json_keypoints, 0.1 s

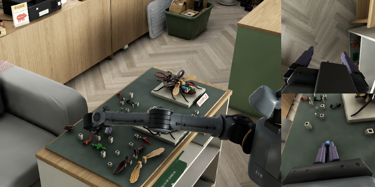R 376 -782 875, -61 -36 -70, -51 86 0, 13. L 462 -37 707, 0 0 -100, 0 -100 0, 94. Base. Camera 1135 634 2110, -47 -70 -54, -84 55 2
{"right": {"points": [449.1, -738.7, 959.8, 384.1, -796.1, 875.3, 367.4, -767.9, 875.3]}, "left": {"points": [461.8, -36.8, 826.6, 461.8, -93.8, 706.6, 461.8, 20.2, 706.6]}, "base": [0.0, 0.0, 0.000]}

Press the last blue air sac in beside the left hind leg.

{"right": {"points": [449.0, -738.6, 967.8, 381.0, -790.8, 883.3, 370.6, -773.3, 883.3]}, "base": [0.0, 0.1, 0.000]}
